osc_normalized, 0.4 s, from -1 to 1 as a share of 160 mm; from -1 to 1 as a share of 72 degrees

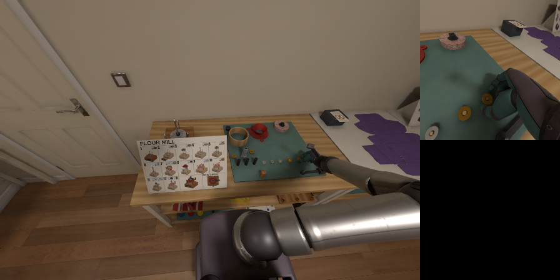R 442 -438 39, 34 26 -91, 62 -79 1, 24, tips 15 20 124, 15 74 125, 6 44 74, -10 40 66, -21 39 59. Base. Camera 18 145 758, 65 -5 -76, -8 -100 0

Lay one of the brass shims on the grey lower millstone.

[-0.003, -0.002, -0.020, 0.000, 0.000, 0.000, 0.52, 0.000, 0.000, 0.000, 0.000, 0.000, 0.000, 0.000, 0.000, 0.000, 0.000, 0.000, 0.000, 0.000, 0.000, 0.000, 0.000, 0.000, 0.000]
